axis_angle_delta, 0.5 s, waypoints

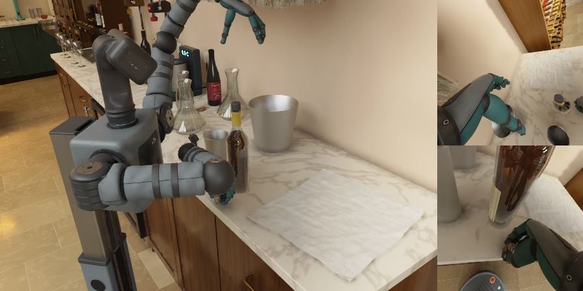R 242 189 30, -19 20 -96, 94 33 -12, 17, tips 15 28 125, 21 58 126, 4 61 126, -12 56 122, -28 57 109. L 301 371 490, 0 0 -100, -100 0 0, 96, tips 15 12 123, 21 -106 124, 4 -106 125, -13 -107 122, -28 -104 102. Camera 510 -784 716, -23 86 -45, 97 23 -6

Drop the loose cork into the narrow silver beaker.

right position: 0.0 0.1 4.0; rotation: 0.50 -0.47 0.73 0.7; gripper: 0.0; thumb: 0.0 1.6 -0.4; index: 0.0 -1.0 -0.3; middle: 0.0 -0.6 -0.2; ring: 0.0 -0.4 0.0; little: 0.0 -0.3 0.0
left position: 0.0 0.0 0.0; rotation: 0.72 -0.69 -0.04 0.1
